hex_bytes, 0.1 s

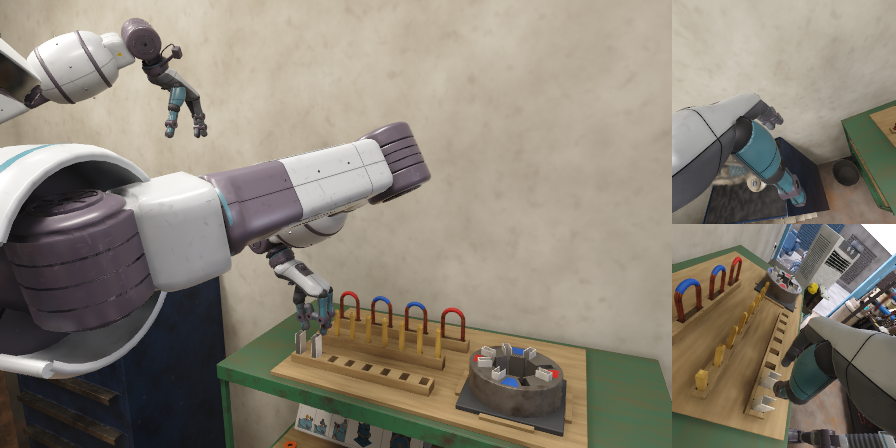R -66 465 1026, 1 100 1, 83 0 -56, 16, tips 21 33 153, 23 84 155, 8 55 93. L -413 -10 1265, 0 100 0, -30 0 -95, 119, tips 21 14 152, 30 -130 154, 6 -130 154. Base. Camera 582, -1 20 98, 100 3 0

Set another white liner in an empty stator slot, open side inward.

81E805867800800800E878008338008007DA800800800800800800800800800800000800800800800800800800800800800800800
